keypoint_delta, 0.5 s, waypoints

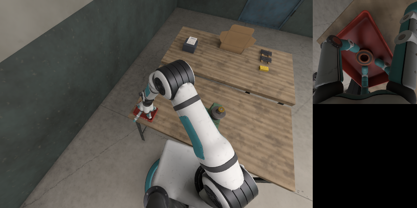R -84 911 453, -14 99 7, 89 16 -42, 53, tips 0 -34 135, 111 -36 131, 20 28 134, -20 28 135, -109 -35 133. Camera 923, 0 87 50, 100 0 0

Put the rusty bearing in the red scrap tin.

R501432492489494519507504513t500495507i503499497m504505508r496505507l496499496
